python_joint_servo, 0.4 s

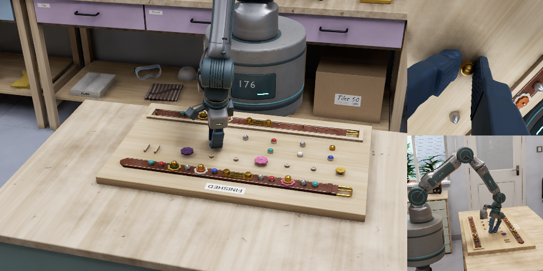R joints 8 48 103 -9 47 -104, 496 -93 37, -31 -8 -95, -92 -22 32, 18. Torso joints 264. Camera 1890 63 888, -85 -11 -51, -11 99 -3
arm.servo_j([0.135, 0.838, 1.796, -0.165, 0.817, -1.808])
arm.gripper.move(0.018)
torso.move(0.264)

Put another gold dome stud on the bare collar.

arm.servo_j([0.135, 0.857, 1.793, -0.170, 0.807, -1.802])
arm.gripper.move(0.013)
